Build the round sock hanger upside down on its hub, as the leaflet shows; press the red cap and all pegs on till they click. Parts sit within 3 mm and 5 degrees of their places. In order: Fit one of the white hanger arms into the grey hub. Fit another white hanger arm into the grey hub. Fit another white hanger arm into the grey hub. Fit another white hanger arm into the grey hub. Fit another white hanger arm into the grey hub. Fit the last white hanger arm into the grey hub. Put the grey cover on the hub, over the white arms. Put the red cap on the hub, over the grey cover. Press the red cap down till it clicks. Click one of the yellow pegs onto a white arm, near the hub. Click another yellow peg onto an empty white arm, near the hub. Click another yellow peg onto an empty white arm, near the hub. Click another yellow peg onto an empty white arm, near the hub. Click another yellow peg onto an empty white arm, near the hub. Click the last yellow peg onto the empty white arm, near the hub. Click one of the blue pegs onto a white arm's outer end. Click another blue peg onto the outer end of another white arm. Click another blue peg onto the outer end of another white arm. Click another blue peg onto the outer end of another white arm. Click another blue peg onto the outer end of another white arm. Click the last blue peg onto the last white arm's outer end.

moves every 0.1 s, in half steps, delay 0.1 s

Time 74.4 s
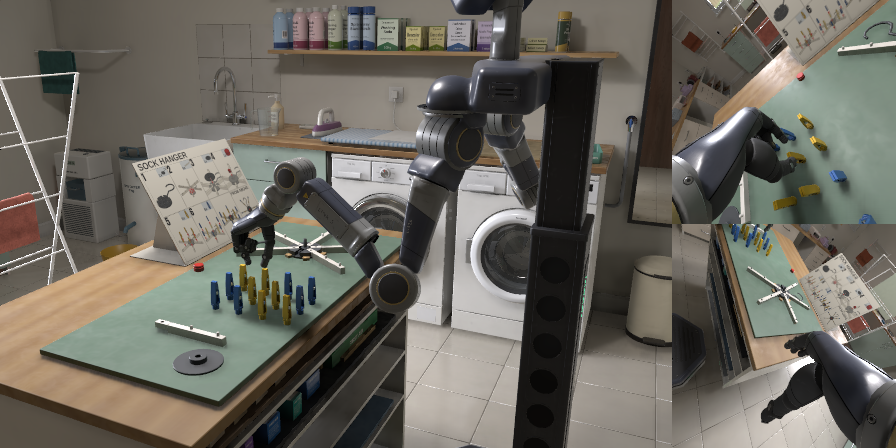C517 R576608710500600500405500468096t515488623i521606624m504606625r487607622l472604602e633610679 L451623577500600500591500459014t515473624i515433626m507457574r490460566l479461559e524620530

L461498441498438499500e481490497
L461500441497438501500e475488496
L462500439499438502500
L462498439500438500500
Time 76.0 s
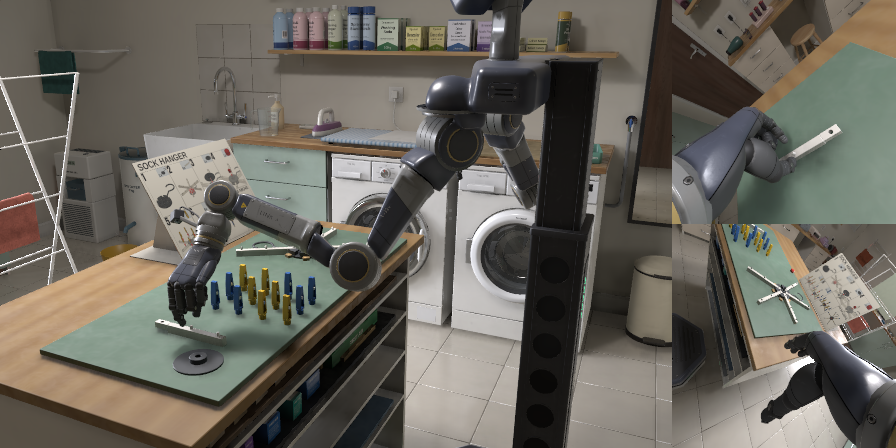C517 R576608709500600500405500468096t515488623i521606624m504606625r487607622l472604602e633610679 L424636536500600500546500589014t515473624i515433626m507457574r490460566l479461559e506611534

hold
hold
L500504500
L500514500
L503526499
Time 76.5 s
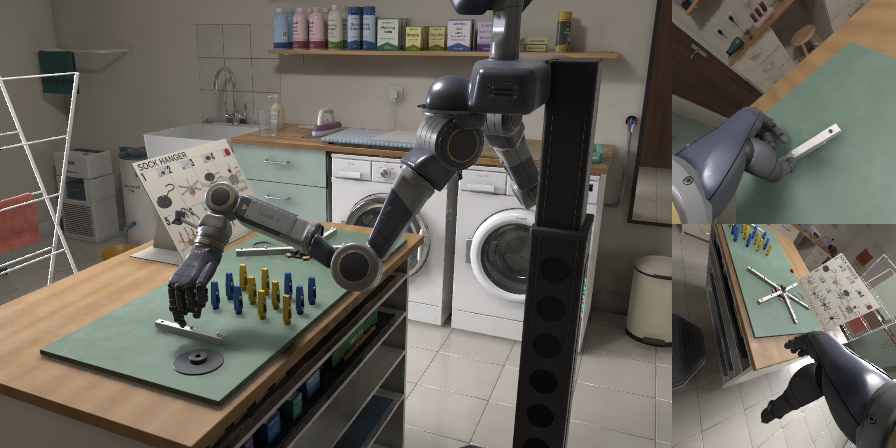C517 R576608709500600500405500468096t515488623i521606624m504606625r487607622l472604602e633610679 L423637536500600499547500588014t515473624i515433626m507457574r490460566l479461559e506611534

L503532499t500497501i500505500
L501528498
L503518499t500496500i500506500
L503508499t500495500i501506500
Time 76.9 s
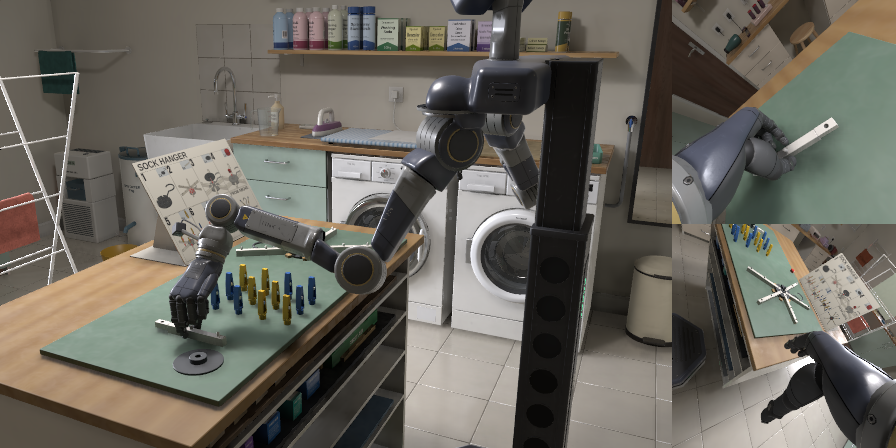C517 R576608709500600500405500468096t515488623i521606624m504606625r487607622l472604602e633610679 L423643536500600499547500588009t515471625i515437626m507457574r490460566l479461559e508613535

Lt500495500i501506500
Lt500495500i501506500
Lt500499499i500502499
Lt500494498i501506498m500500499r500500499
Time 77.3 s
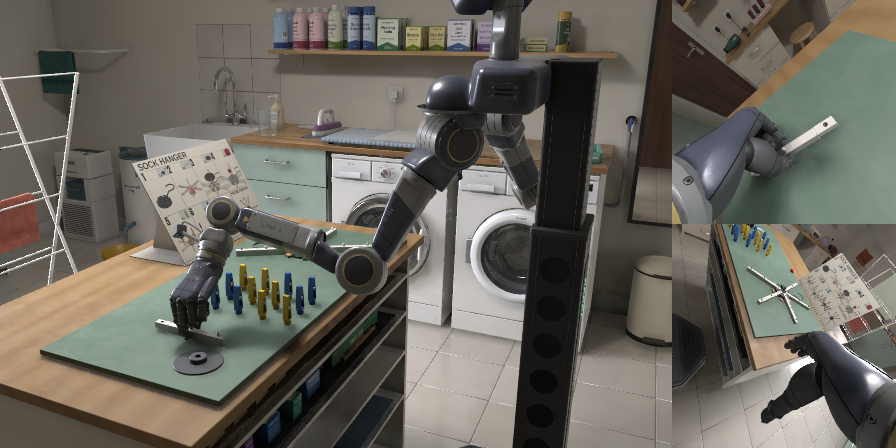C517 R576608709500600500405500468096t515488623i521606624m504606625r487607622l472604602e633610679 L423644536500600499547501588004t515467625i516441626m507457574r490460566l479461559e508613535

Lt501490497i502510496m500500497r500500497l500500498
L500498500t501488496i502511496l501500497
L502486501t501490497m500500497r500500497
L505470507502504501500i501510497m500500497r500500497l501499497
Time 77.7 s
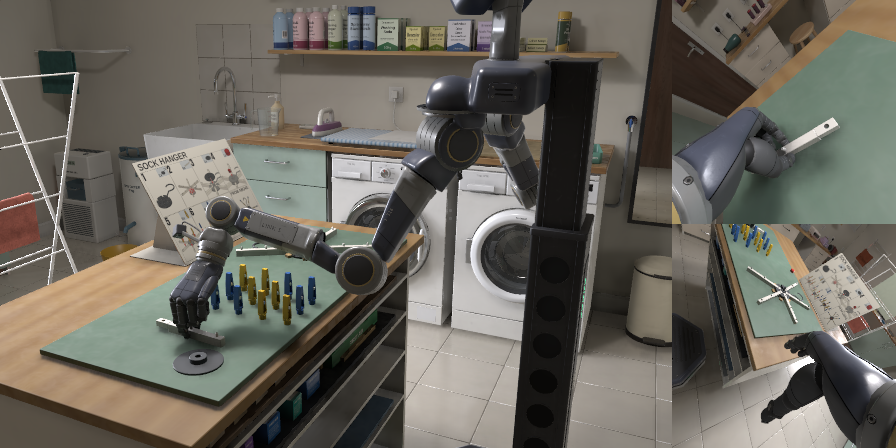C517 R576608709500600500405500468096t515488623i521606624m504606625r487607622l472604602e633610679 L423643536500600499547500588002t515466624i516442625m507456571r490460563l479461557e508613535

L514444528502514501500i501509497m500500497r500500497
L524424552500522500500m500500497r500500497l500500498e490492497
L534424580498534499500m500500497r500500497l500500498
L543436598499544497500t501491498m500500497l500500498
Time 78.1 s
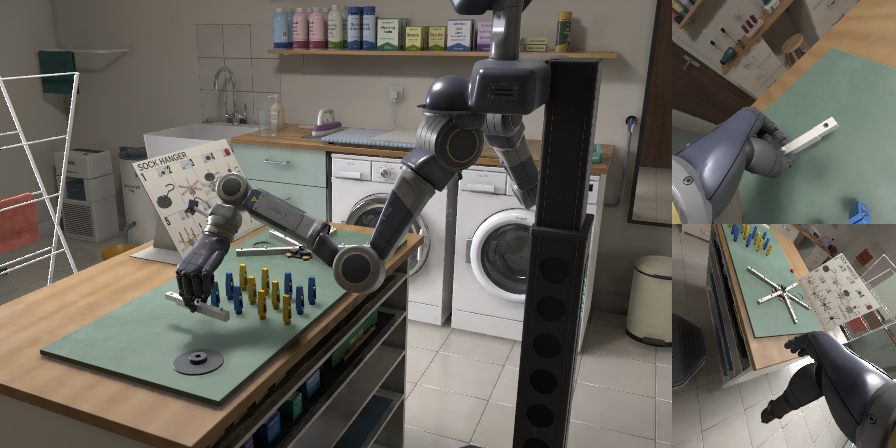C517 R576608709500600500405500468096t515488623i521606624m504606625r487607622l472604602e633610679 L427630545499600500557501582003t515467624i516442625m507456568r490460560l479461554e507612534

L546460609501548498500m500500497r500499497l500499498
L547480611500548500500m500500497e505508516
L547492611500550500500e506508514
L548498610501550498500m500499498r499499499l500499499e506508519
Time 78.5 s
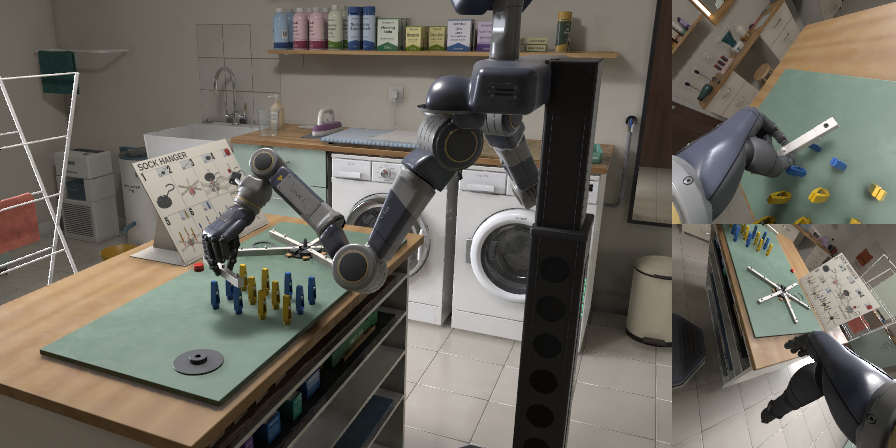C517 R576609710500600500405500468096t515488623i521606624m504606625r487607622l472604602e633610679 L437623569500600499583501556003t515467625i516442625m507456564r491459557l479460552e507613538

L546500609501548498500e504506522
L546500609502548501500e499502522
L548500610502550501500i501508497r500498499l500499499e494500524
L548500610501550498500e490498527
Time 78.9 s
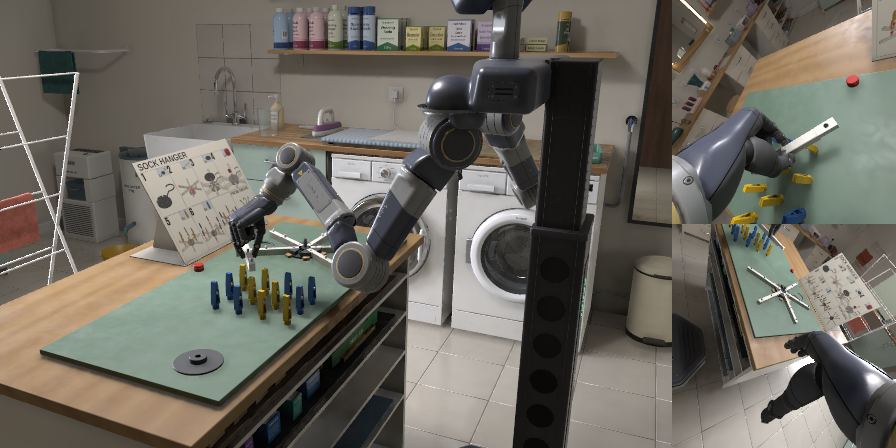C517 R576609710500600500405500468096t515488623i521606624m504606625r487607622l472604602e633610679 L447623593499600499598501521003t515467625i516442625m507455563r490458556l478459551e508614542

L546504609501548498500e487494529
L547510607502548501500e489494528
L546526604502548501500e497500526
L541542597502544501500e503502524
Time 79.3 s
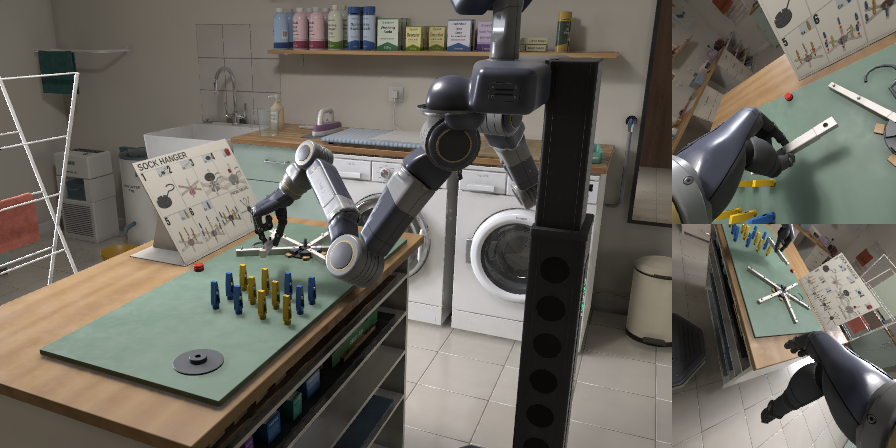C517 R576609710500600500405500468096t515488623i521606624m504606625r487607622l472604602e633610679 L457625618499600499599501484003t515467624i516442625m507455563r490457556l478458550e505613549

L533556574501534498500
L523556551503524499500
L512544524502512501500
L504528505
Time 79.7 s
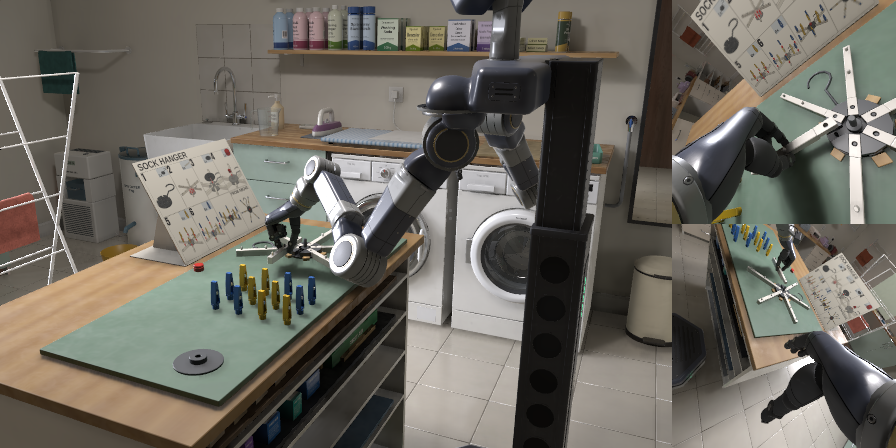C517 R576609710500600500405500468096t515488623i521606624m504606625r487607622l472604602e633610679 L464637634500600499592500461003t515467624i516442625m507455563r490457556l478458550e508615553

L501512498
L500502496503500499500
hold
L499498497
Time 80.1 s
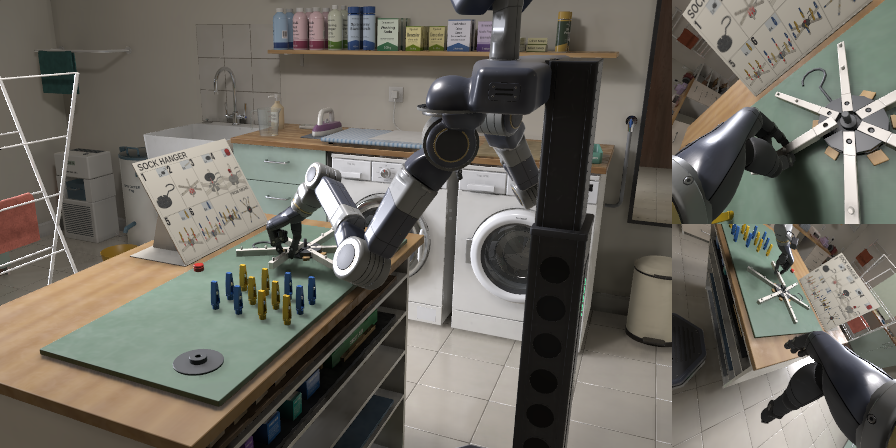C517 R576609710500600500405500468096t515488623i521606624m504606625r487607622l472604602e633610679 L464639634500600500592500460003t515467624i516442625m507455563r490457556l478458550e509616552

hold
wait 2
L501504498499496502500
L499508497498494504500
L501510498
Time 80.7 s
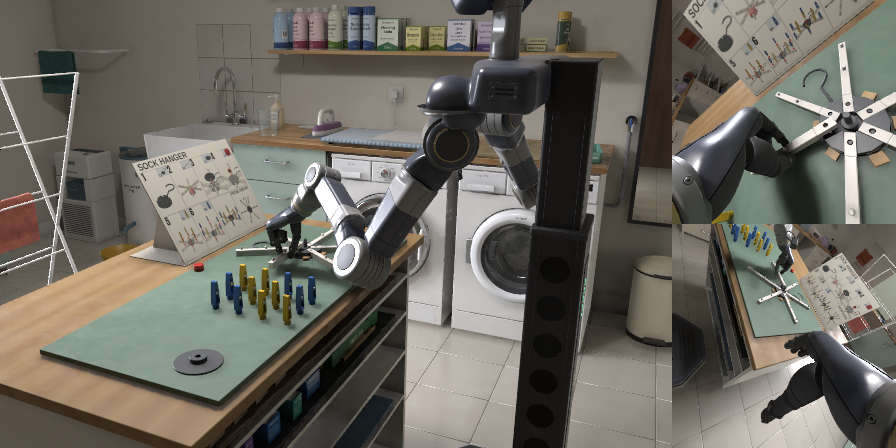C517 R576609710500600500405500468096t515488623i521606624m504606625r487607622l472604602e633610679 L464639634499600500592501462003t515467624i516442625m507455563r490457556l478458550e509616552

L501508498
L501506498500510500500
L499502497500520500500
L500500496502522501500
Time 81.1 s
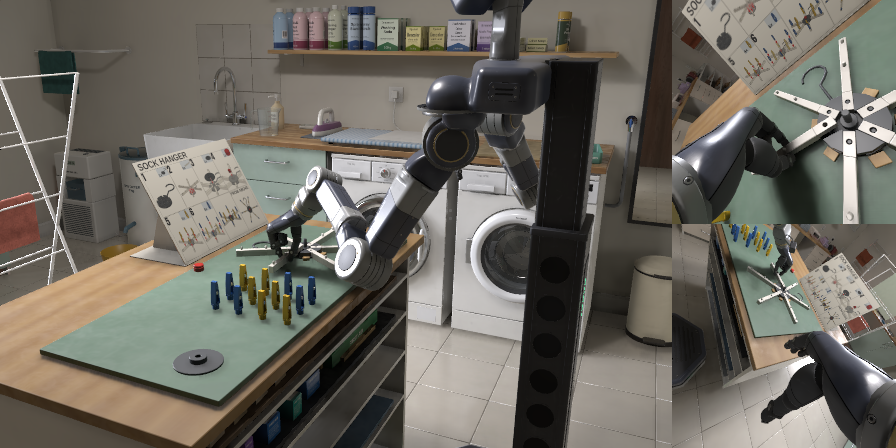C517 R576609710500600500405500468096t515488623i521606624m504606625r487607622l472604602e633610679 L464641634498600499592501460003t515467624i516442625m507455563r490457556l478458550e510616552

L502500496502520501500
L503502499500506500500
L501504498500492500500
L501506498500486500500e497498505
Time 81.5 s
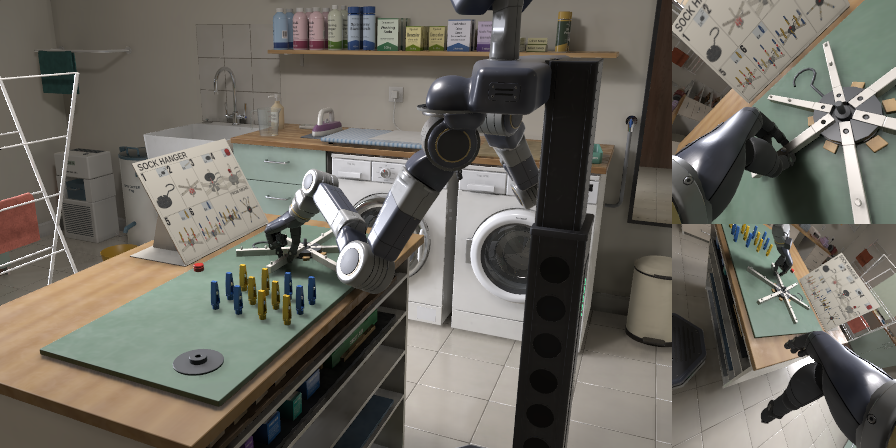C517 R576608710500600500405500468096t515488623i521606624m504606625r487607622l472604602e633610679 L464642634498600499586501450003t516466625i516442625m507455563r490457556l478458550e511617550

L501508498500486500500
L501506498
L502504496
hold
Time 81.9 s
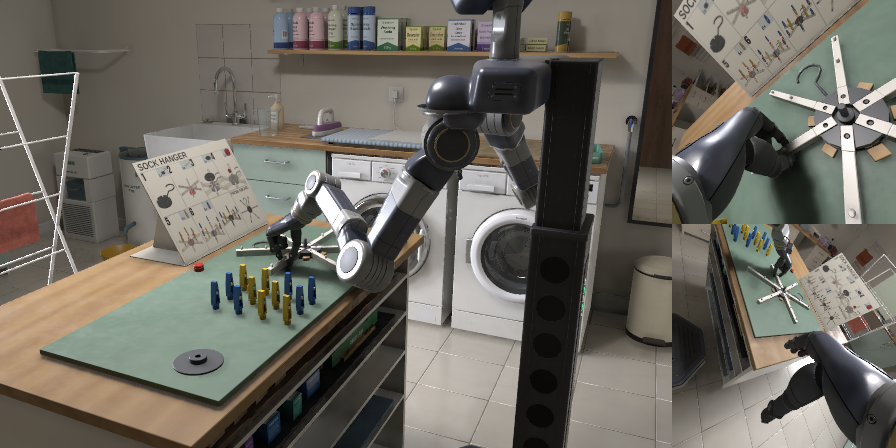C517 R576609710500600500405500468096t515488623i521606624m504606625r487607622l472604602e633610679 L464644634498600499590501457003t515466624i516442625m507455563r490457556l478458550e511617551

L499500497
hold
hold
L501500498t501493498i501506498
Lt500498499i500502499
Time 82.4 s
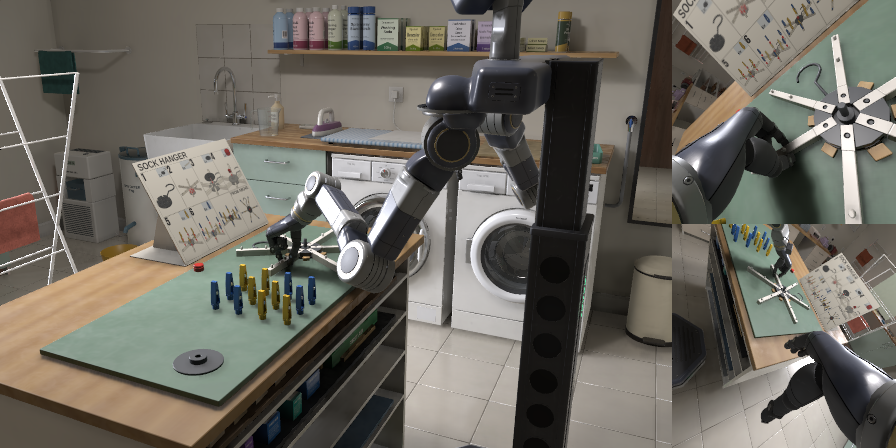C517 R576609710500600500405500468096t515488623i521606624m504606625r487607622l472604602e633610679 L464644634498600499590501457003t515466624i516442625m507455563r490457556l478458550e511617551

Lt500501500i500499500
L502496496
L501484494t500502500i500498500
L499468486t500503500i499497500
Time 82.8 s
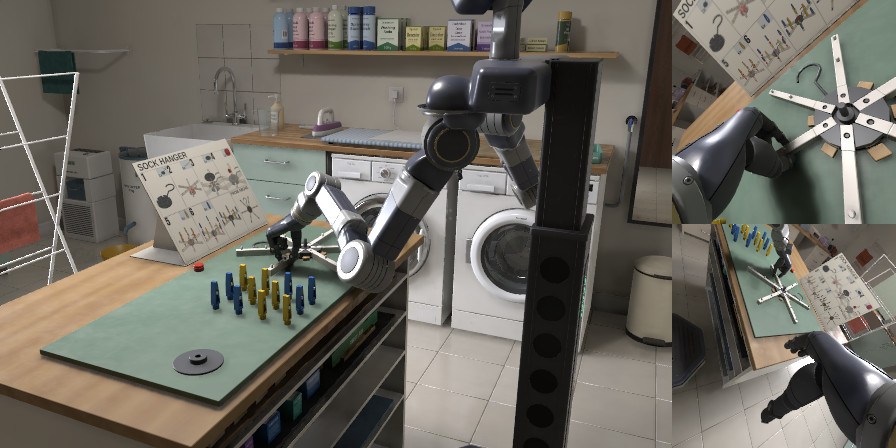C517 R576609710500600500405500468096t515488623i521606624m504606625r487607622l472604602e633610679 L464643634498600499590501457005t515468625i516440625m507455563r490457556l478458550e511617551

L492442464t500508500i499492500m500500502r500501502l500501501
L484424437500502500500t500515500i499484500m500503504r500504504l501502505
L476424410501506498500m500500505r500501505l500501504e492492455
L471436389501508498500m499500506r500501503l501502504e503496443
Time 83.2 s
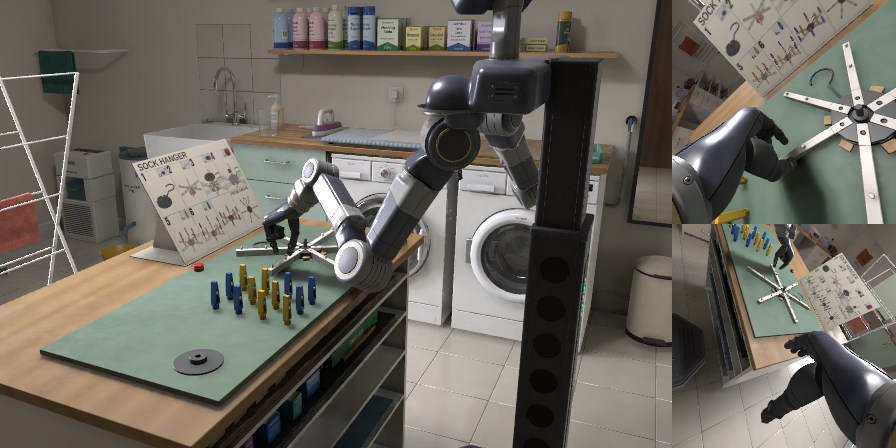C517 R576609710500600500405500468096t515488623i521606624m504606625r487607622l472604602e633610679 L462632626498600499590502457017t515476625i515432625m507456565r490458558l478459552e509616548

L470462377500508500500m499500506r500499505l500501504e523504440
L470484377498506499500i500499500m500500506l501501504
L470496377498506499500m500500504l500500503
L469500379500506500500r500500502
